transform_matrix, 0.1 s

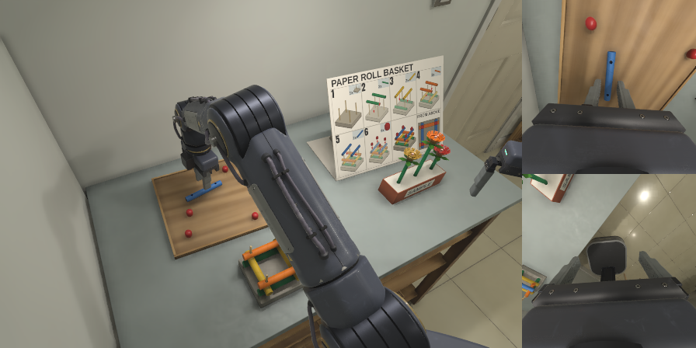R 442 -58 1049, 0 0 -100, 0 -100 0, 110. L 428 624 878, 0 0 -100, -60 -80 0, 29. Base. Camera -128 320 1557, 67 17 -72, 28 -96 4
right matrix: 1.000 0.000 -0.002 0.442 0.000 -1.000 -0.001 -0.058 -0.002 0.001 -1.000 1.049; gripper: 0.110
left matrix: 0.803 -0.596 0.003 0.428 -0.596 -0.803 -0.002 0.624 0.004 0.000 -1.000 0.878; gripper: 0.029
base: 0.000 0.000 0.000

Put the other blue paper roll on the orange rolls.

right matrix: 1.000 0.000 -0.001 0.442 0.000 -1.000 0.000 -0.058 -0.001 0.000 -1.000 1.049
left matrix: 0.802 -0.597 0.003 0.428 -0.597 -0.802 -0.002 0.624 0.004 0.000 -1.000 0.877
